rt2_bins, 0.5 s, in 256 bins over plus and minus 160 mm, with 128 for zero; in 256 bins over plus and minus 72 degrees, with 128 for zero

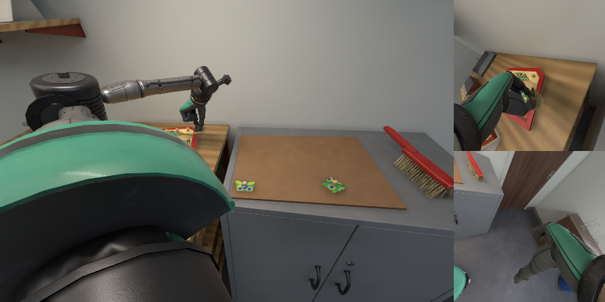R 320 -300 1205, 0 0 -100, 100 0 0, 96, tips 15 -12 123, 21 106 124, 4 106 125, -13 107 122, -28 104 102. L 293 718 992, 0 0 -100, 26 -97 0, 0, tips 15 -36 125, 16 -58 126, 6 -44 67, -10 -41 60, -22 -41 54. Base. Head 60 35. Camera 79 77 1359, 36 71 -60, 86 -50 -7

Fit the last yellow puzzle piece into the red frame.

0 128 128 128 128 128 128 0 128 128 128 128 128 128 128 128 128 128 128 128 128 128 128 100 177 112 128 128 145 255 128 128 128 128 128 128 128 128 128 128 128 128 128 128 128 128 128 128 128 128
